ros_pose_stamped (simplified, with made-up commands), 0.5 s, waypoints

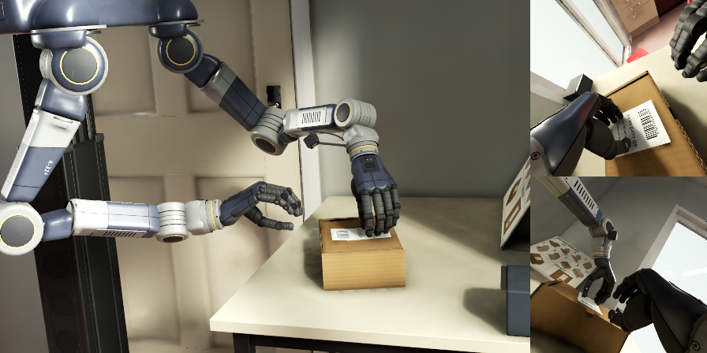R 395 -9 120, 83 23 -50, 48 14 87, 21, tips 15 29 124, 21 65 125, 4 65 126, -13 65 121, -27 67 109. L 533 51 87, 1 0 -100, -45 89 -1, 37, tips 15 -21 124, 21 -72 125, 4 -72 125, -12 -73 122, -28 -75 109. Base. Camera 817 -1288 498, -34 92 -21, 94 33 -7
right_pose: {position: {x: 0.3946, y: -0.0085, z: 0.1204}, orientation: {x: 0.523, y: 0.690, z: 0.397, w: 0.303}}
right_gripper: {position: 0.0208}
right_thumb: {thumb_x: 0.0152, thumb_y: 0.0288, thumb_z: 0.1243}
right_index: {index_x: 0.0210, index_y: 0.0646, index_z: 0.1252}
right_middle: {middle_x: 0.0036, middle_y: 0.0647, middle_z: 0.1257}
right_ring: {ring_x: -0.0125, ring_y: 0.0649, ring_z: 0.1215}
right_little: {little_x: -0.0273, little_y: 0.0671, little_z: 0.1090}
left_pose: {position: {x: 0.5331, y: 0.0505, z: 0.0871}, orientation: {x: -0.233, y: 0.973, z: -0.003, w: 0.005}}
left_gripper: {position: 0.0366}
left_thumb: {thumb_x: 0.0154, thumb_y: -0.0208, thumb_z: 0.1243}
left_index: {index_x: 0.0208, index_y: -0.0723, index_z: 0.1252}
left_middle: {middle_x: 0.0039, middle_y: -0.0725, middle_z: 0.1251}
left_ring: {ring_x: -0.0125, ring_y: -0.0731, ring_z: 0.1216}
left_little: {little_x: -0.0276, little_y: -0.0751, little_z: 0.1090}
base: {forward: 0.0000, left: 0.0000, turn_left: 0.000}

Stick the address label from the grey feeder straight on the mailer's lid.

right_pose: {position: {x: 0.4132, y: -0.0912, z: 0.1753}, orientation: {x: 0.524, y: 0.690, z: 0.396, w: 0.303}}
right_gripper: {position: 0.0210}
right_thumb: {thumb_x: 0.0154, thumb_y: 0.0290, thumb_z: 0.1243}
right_index: {index_x: 0.0210, index_y: 0.0641, index_z: 0.1253}
right_middle: {middle_x: 0.0036, middle_y: 0.0648, middle_z: 0.1257}
right_ring: {ring_x: -0.0125, ring_y: 0.0647, ring_z: 0.1212}
right_little: {little_x: -0.0272, little_y: 0.0668, little_z: 0.1090}
left_pose: {position: {x: 0.5102, y: 0.0477, z: 0.0912}, orientation: {x: -0.230, y: 0.973, z: 0.001, w: -0.001}}
left_gripper: {position: 0.0371}
left_thumb: {thumb_x: 0.0141, thumb_y: -0.0203, thumb_z: 0.1243}
left_index: {index_x: 0.0210, index_y: -0.0717, index_z: 0.1252}
left_middle: {middle_x: 0.0042, middle_y: -0.0722, middle_z: 0.1261}
left_ring: {ring_x: -0.0125, ring_y: -0.0727, ring_z: 0.1216}
left_little: {little_x: -0.0272, little_y: -0.0755, little_z: 0.1091}
